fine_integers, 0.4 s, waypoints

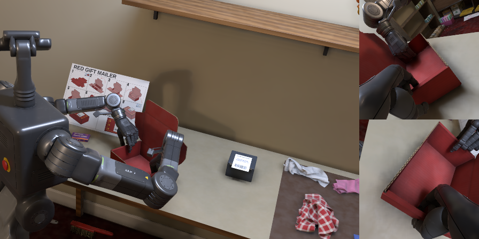R 493 -128 28, -2 -33 -94, 4 94 -33, 0, tips 15 35 123, 16 55 123, 6 45 63, -10 44 58, -22 42 51. L 499 115 53, 2 -19 -98, 2 98 -19, 13, tips 15 -27 124, 15 -67 125, 7 -43 73, -10 -40 66, -21 -39 59. Base. Camera -495 -1154 1114, 63 61 -48, 74 -67 12
49318,-12787,2813,-631,-30879,5237,49,1475,3473,12287,1649,5532,12267,650,4513,6336,-1039,4434,5765,-2203,4217,5094,49926,11522,5256,331,31056,-2941,1269,1532,-2691,12410,1513,-6660,12510,652,-4260,7314,-963,-3970,6556,-2139,-3936,5908,0,0,0

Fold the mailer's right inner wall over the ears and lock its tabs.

49431,-12794,1793,-732,-31055,4598,434,1454,3195,12239,1642,5751,12264,646,4505,6333,-1035,4476,5748,-2169,4226,5078,49719,11722,3729,299,31273,-2701,1309,1537,-2707,12399,1543,-6666,12557,633,-4391,8048,-964,-3970,6510,-2105,-3944,5870,-1,-3,1
